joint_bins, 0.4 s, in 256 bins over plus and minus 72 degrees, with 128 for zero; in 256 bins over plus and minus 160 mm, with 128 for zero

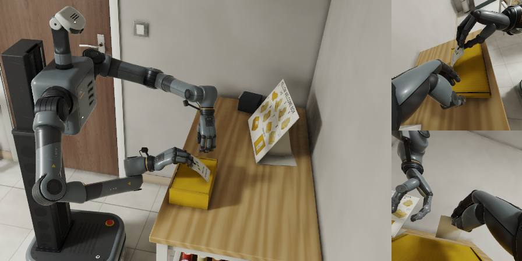R joints 8 56 -44 110 -77 -49 142, 579 -167 939, 89 25 -38, 43 -24 87, 0, tips 17 41 123, 24 53 124, 6 58 125, -14 58 121. L joints 68 27 -50 77 79 -78 -12, 620 -34 927, -15 13 -98, -34 92 18, 37, tips 17 -20 124, 26 -73 125, 6 -74 125, -15 -74 121. Torso joints 603. Base. Camera 643 -1435 1870, -3 85 -53, 100 7 6

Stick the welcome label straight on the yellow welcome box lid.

128 122 126 127 128 123 122 0 128 128 128 128 128 128 128 128 128 128 128 128 128 128 128 128 128 128 128 99 128 128 128 128 128 128 128 128 128 128 128 128 128 128 128 128
